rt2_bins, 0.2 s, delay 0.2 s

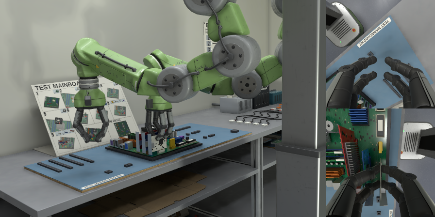R 422 74 945, -1 1 -100, -100 -4 1, 0, tips 19 -5 146, 18 6 146, -18 5 146, -18 -6 146. L 444 333 990, 0 0 -100, 62 79 0, 15, tips 18 16 147, 18 -16 147, -18 -15 147, -18 15 146. Base. Camera -551 967 1258, 72 -68 -16, -69 -72 -4

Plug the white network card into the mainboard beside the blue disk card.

0 129 129 133 128 128 128 255 128 122 130 128 135 131 128 135 131 128 121 131 129 128 128 128 128 128 225 128 128 128 128 128 128 128 128 128 128 128 128 128 128 128
